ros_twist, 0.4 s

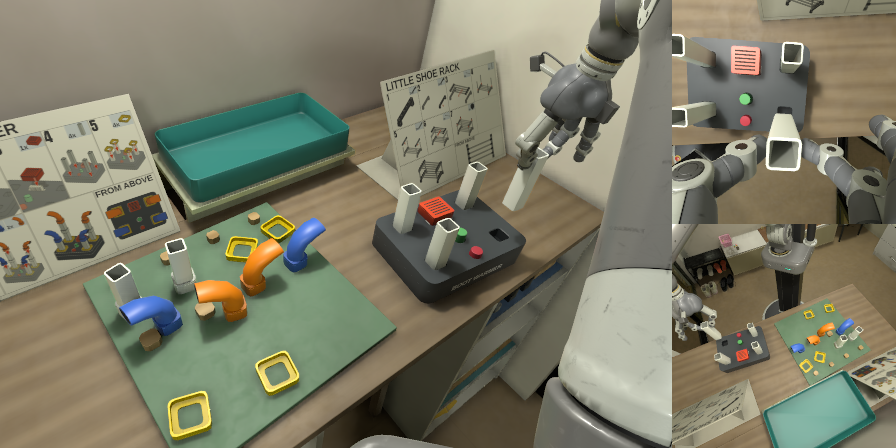R 700 -104 275, 10 9 -99, 65 -76 -1, 27, tips 0 -27 175, 30 94 176, 0 24 177, -30 98 175. Camera -29 191 706, 73 6 -69, 16 -98 8

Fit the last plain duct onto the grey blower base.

twist: {linear: {x: 0.001, y: -0.006, z: -0.156}, angular: {x: -0.01, y: -0.01, z: -0.01}}
gripper: {position: 0.012}
thumb: {thumb_x: 0.000, thumb_y: 0.000, thumb_z: 0.000}
index: {index_x: 0.000, index_y: 0.000, index_z: 0.000}
middle: {middle_x: 0.000, middle_y: 0.000, middle_z: 0.000}
ring: {ring_x: 0.000, ring_y: 0.000, ring_z: 0.000}
